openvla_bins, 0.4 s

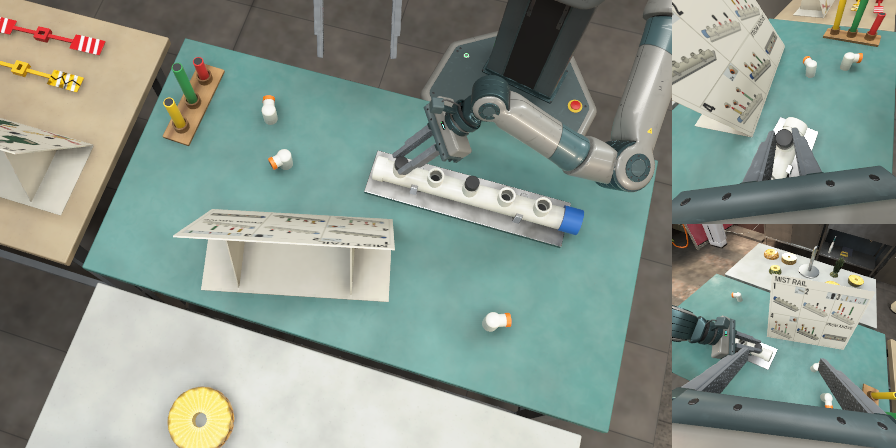R 40 -333 1300, 0 84 54, -100 -3 5, 128. L 146 -136 1494, -59 41 69, -25 -91 33, 29. Base. Camera 1476, -4 -33 -94

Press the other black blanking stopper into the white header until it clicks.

127 129 128 128 128 128 255 127 125 119 128 128 128 38 128 128 128
